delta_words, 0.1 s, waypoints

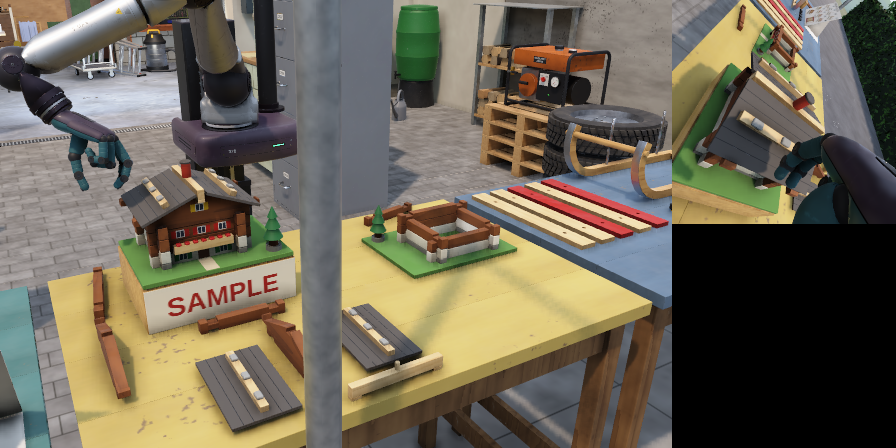R -435 359 1072, 5 97 -22, 98 0 22, 43, tips 14 18 125, 24 76 125, 7 76 125, -10 40 66, -21 39 59. Base. Camera 616, 0 38 92, 100 0 0

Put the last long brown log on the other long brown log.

R left 53 down 42 near 23 ccw 5 open 1t500500500r500500499l500500500 B500500500
